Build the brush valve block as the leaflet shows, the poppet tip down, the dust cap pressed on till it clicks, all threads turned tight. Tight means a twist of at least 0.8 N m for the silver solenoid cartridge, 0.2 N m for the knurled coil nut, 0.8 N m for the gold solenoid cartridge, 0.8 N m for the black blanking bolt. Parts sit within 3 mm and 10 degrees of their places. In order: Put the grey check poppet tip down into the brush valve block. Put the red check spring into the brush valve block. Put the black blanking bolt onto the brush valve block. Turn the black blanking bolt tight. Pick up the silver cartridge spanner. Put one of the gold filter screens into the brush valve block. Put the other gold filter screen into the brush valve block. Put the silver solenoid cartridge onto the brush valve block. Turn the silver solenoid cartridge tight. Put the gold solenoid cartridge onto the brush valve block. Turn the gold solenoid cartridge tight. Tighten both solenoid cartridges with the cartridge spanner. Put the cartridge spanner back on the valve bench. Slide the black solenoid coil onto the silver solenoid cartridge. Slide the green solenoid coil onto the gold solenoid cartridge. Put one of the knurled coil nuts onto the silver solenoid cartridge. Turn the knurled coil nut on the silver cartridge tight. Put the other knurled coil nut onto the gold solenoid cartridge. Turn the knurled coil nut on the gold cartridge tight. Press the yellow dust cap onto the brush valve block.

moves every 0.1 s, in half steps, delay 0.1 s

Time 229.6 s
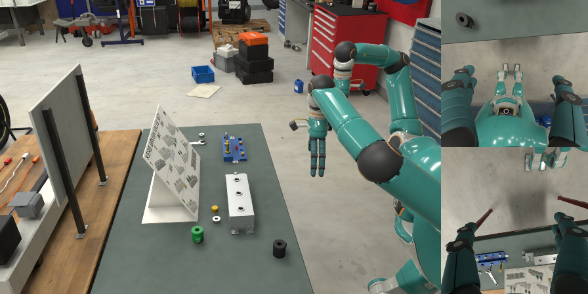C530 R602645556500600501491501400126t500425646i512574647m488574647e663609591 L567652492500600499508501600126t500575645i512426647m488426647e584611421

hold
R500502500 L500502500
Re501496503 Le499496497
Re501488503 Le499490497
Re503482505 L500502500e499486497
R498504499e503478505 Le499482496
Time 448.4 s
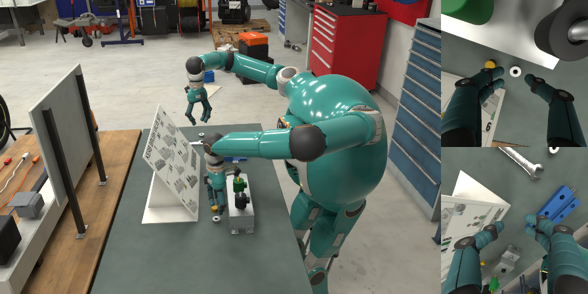C530 R471665598500600500576500565034t500474645i512525647m488525647e504621664 L490696488500600500535500406034t500526646i512475647m488475647e548614448

L497508497500496500500
hold
hold
L502516501500502500500
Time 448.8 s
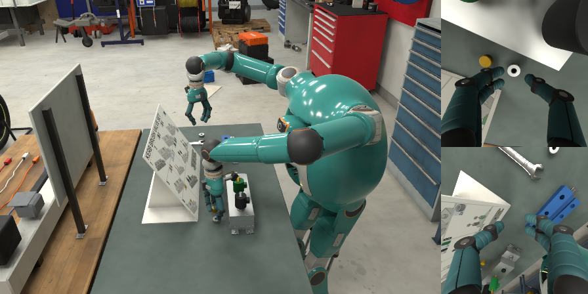C530 R471665598500600500576500565034t500474645i512525647m488525647e504621664 L489698487500600500539500408034t500526646i512475647m488475647e548615448

L504530501
L504534499
L501528498
L500516500
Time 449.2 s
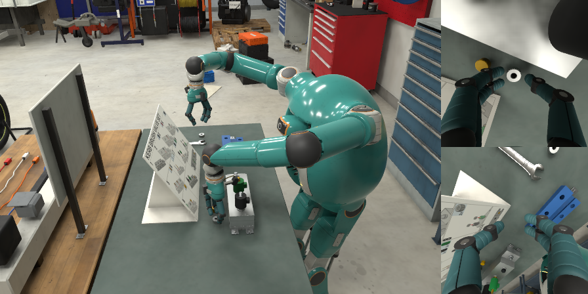C530 R471665598500600500576500565034t500474645i512525647m488525647e504621664 L490704488500600500538500407034t500526646i512475647m488475647e547618448

hold
hold
hold
Lt500495500i500505500m500506500
hold
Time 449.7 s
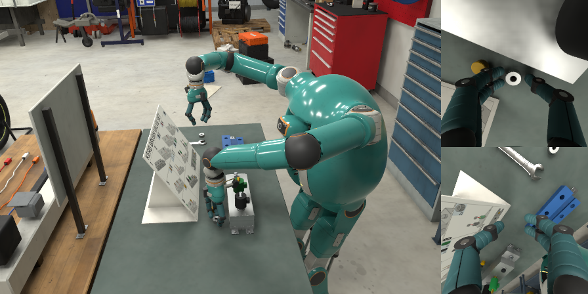C530 R471665598500600500576500565034t500474645i512525647m488525647e504621664 L490705488500600500538500407032t500525646i512476647m488476647e547619448

Lt500494500i500506500m500507500
Lt500495500i500506500m500507500
Lt500495500i500506500m500507500
Lt500499500i500506500m500502499
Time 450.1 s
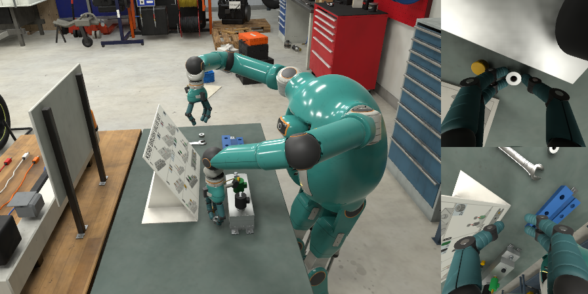C530 R471665598500600500576500565034t500474645i512525647m488525647e504621664 L490705488500600500538500407020t500520646i512482647m488482648e547619448

Lt500496499i500502499m500504498
Lt500491497i500505498m500508497
Lt500486494i500508496m500511496
Lt500489496i500506498m500509497
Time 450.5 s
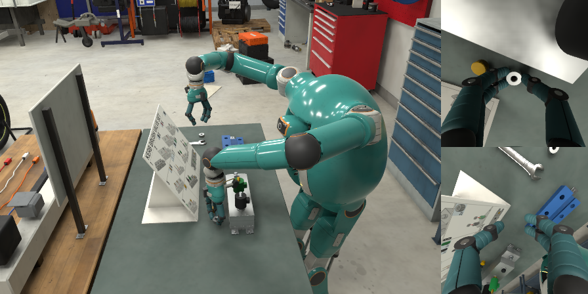C530 R471665598500600500576500565034t500474645i512525647m488525647e504621664 L490705488500600500538500407018t500519646i512484647m488483647e547619448

Li500506498
hold
hold
L500478500
L502454501
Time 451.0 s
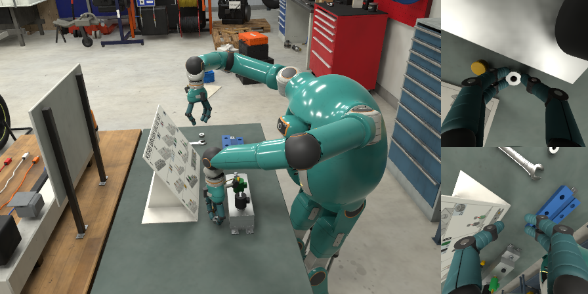C530 R471665598500600500576500565034t500474645i512525647m488525647e504621664 L490705488500600500538500407018t500518646i512484647m488483647e547618448

L506440500500502500500
L513436498500504500500e516458495
L528416496500508500500
L544398495500514500500
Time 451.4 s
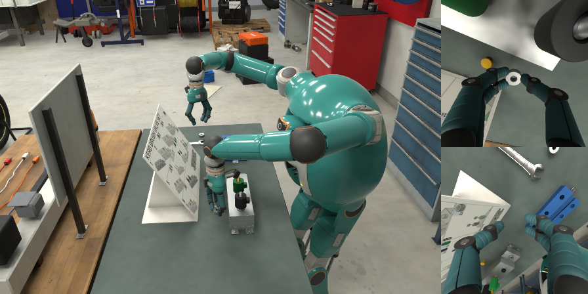C530 R471665598500600500576500565034t500474645i512525647m488525647e504621664 L491693487500600500537500407018t500518646i512484647m488483647e550612447

L557394493500518500500i500507497
L565410493499520497500t500489496i500508497m500511497
L563448493499520497500t500487495i500509497m500512496
L552482494501516498500i500510497
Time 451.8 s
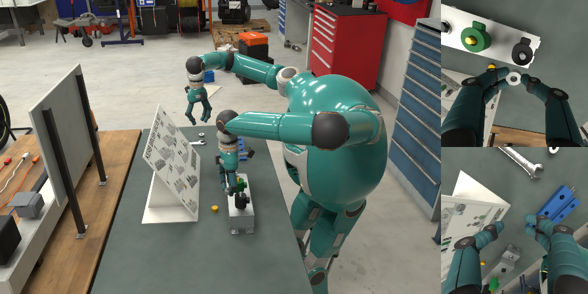C530 R471665598500600500576500565034t500474645i512525647m488525647e504621664 L504670486499600500523500403017t500518646i512484646m488483647e564600440

L531498495501510498500t500489495i500508497m500510496
Lt500491497i500506498m500509497
hold
hold
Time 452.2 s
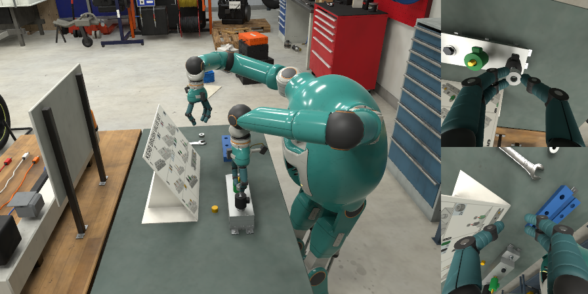C530 R471665598500600500576500565034t500474645i512525647m488525647e504621664 L510670485500600500517500401018t500518645i512484646m488484647e567599438

hold
L502512501
L501522503499500502500
L499524502
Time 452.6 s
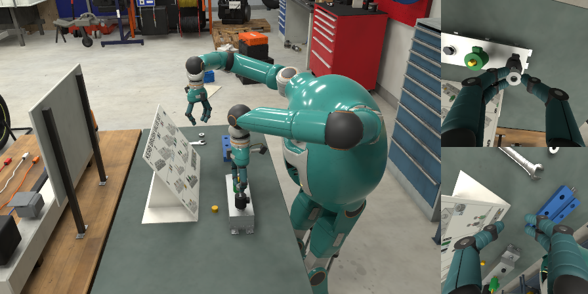C530 R471665598500600500576500565034t500474645i512525647m488525647e504621664 L510670485500600500517500401018t500519646i512484646m488484647e567600438

L498520499
L500518500
L500516500
L500510500
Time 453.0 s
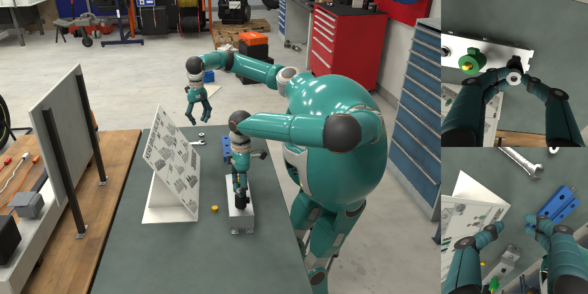C530 R471665598500600500576500565034t500474645i512525647m488525647e504621664 L510675485499600500517500401018t500519646i512484646m488484647e566602438

Lt500488496i500507498
Lt500487495i500508497m500510496
Lt500486494i500509497m500511496
L498504499502502501500
L498504499502522501500
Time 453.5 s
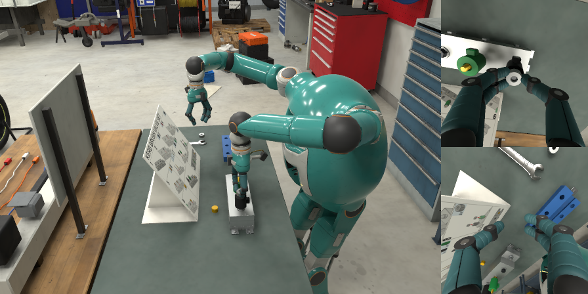C530 R471665598500600500576500565034t500474645i512525647m488525647e504621664 L510676485499600500517500401017t500518645i512484646m488484647e566602438

L498504499500546500500
L498504499498578499500e498504499
L498504499500604500500
L498504499500616500500
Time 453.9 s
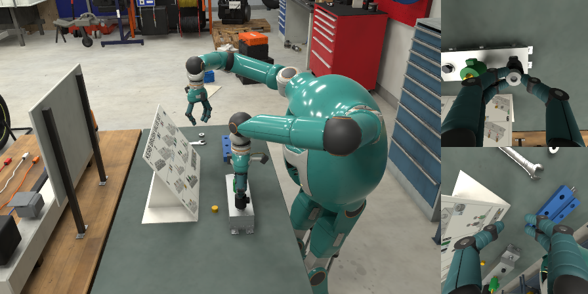C530 R471665598500600500576500565034t500474645i512525647m488525647e504621664 L510676485499600500474500403017t500518645i512484646m488484647e566603437

L498504499500620500500
L498504499500618500500e496510499
L500504500500620500500
L500504500499618502500
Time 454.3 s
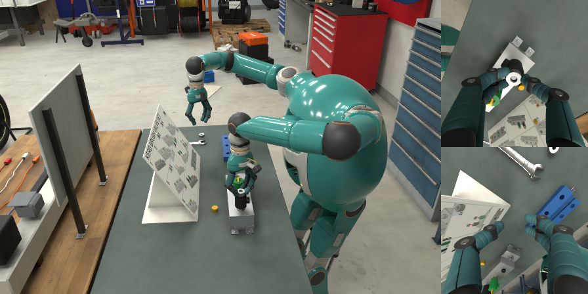C530 R471665598500600500576500565034t500474645i512525647m488525647e504621664 L510676485500600501414501449017t500518645i512484646m488484647e566606436

L500506500499620502500
L500504500500620500500e496510499
L500504500498620499500
L501506498498618499500
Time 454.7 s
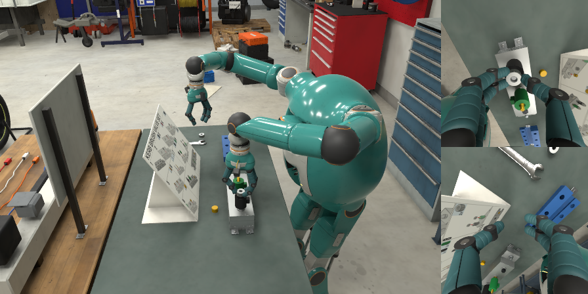C530 R471665598500600500576500565034t500474645i512525647m488525647e504621664 L510676486501600501406500534017t500518645i512484646m488484647e565608436

L501506498500618500500
L501504498500618500500e499508497
L501504498500620500500
L501506498500620500500
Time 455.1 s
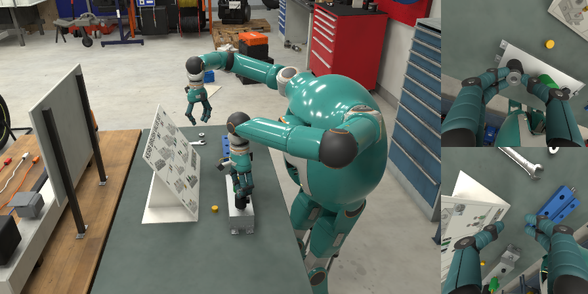C530 R471665598500600500576500565034t500474645i512525647m488525647e504621664 L510676486501600500476501597017t500518645i512484646m488484647e564611436

L501506498500620500500e501510496
L501504498500618500500
L501504498500618500500
L499506496500618500500e501510496
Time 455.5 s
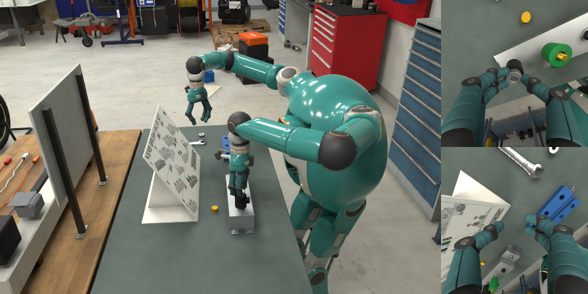C530 R471665598500600500576500565034t500474645i512525647m488525647e504621664 L510676486500600499560501580017t500518645i512484646m488484647e564613435

L499506496500618500500
L499504497500618500500
L499504497500618500500
L499506497500620500500e503506497
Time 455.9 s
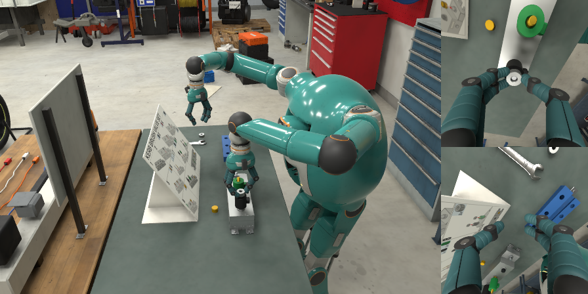C530 R471665598500600500576500565034t500474645i512525647m488525647e504621664 L510676486500600499600500505017t500519645i512485646m488484647e564615434

L499506497500612500500
L499504497500570500500
L499506497500526500500
hold
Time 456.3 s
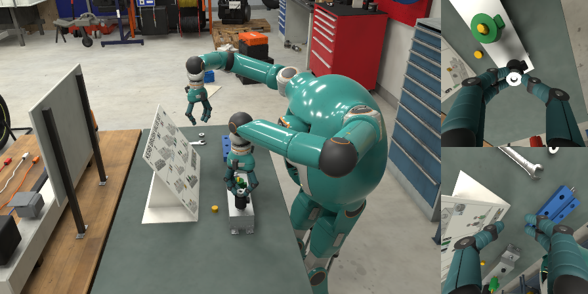C530 R471665598500600500576500565034t500474645i512525647m488525647e504621664 L510676486499600500583500445017t500519645i512484646m488484647e565616434

hold
Lt500490497i500507498m500507498
L499504497500496500500t500496499i500502499m500503499
L499504497500478500500t500501500i500499500m500499500
L499506497500454500500t500502500i500498500m500498500
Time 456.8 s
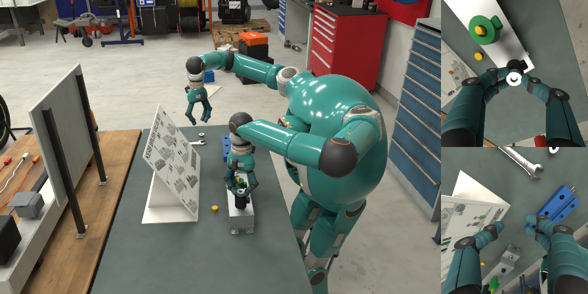C530 R471665598500600500576500565034t500474645i512525647m488525647e504621664 L510676486499600500583501445018t500519645i512484646m488484647e565616434

L498504499500422500500t500503500i500497500m500497500
L500502500500396500500t500503500i500497500m500497500e499488504
L500500500500386500500i500497500
L499500502501384498500i500497500m500497500
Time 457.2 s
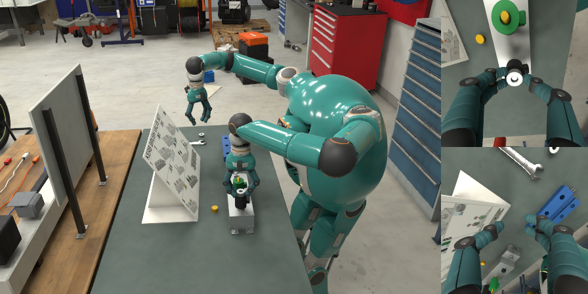C530 R471665598500600500576500565034t500474645i512525647m488525647e504621664 L510677485499600499600501506025t500523645i512481646m488481647e565614434

L499500502501384498500
L498500499500384500500m500498500e499488504
L498500499500384500500i500499500
L500500500500384500500
